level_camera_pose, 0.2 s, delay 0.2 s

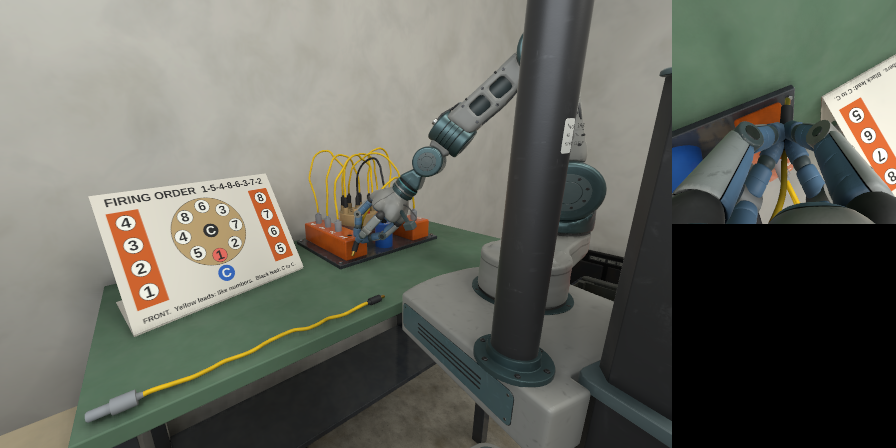R 61 259 789, -60 76 26, -70 -65 28, 2, tips 0 -8 160, 11 0 160, 0 13 159, -13 0 159. Base. Camera 355, -1 27 96, 100 5 0
R515565447440576526430435528002t500500500i500500500m500500500r500500500 B500500500

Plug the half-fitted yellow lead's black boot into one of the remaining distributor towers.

R519543463461579547421445526000t500514492i480500488m500484492r516500491
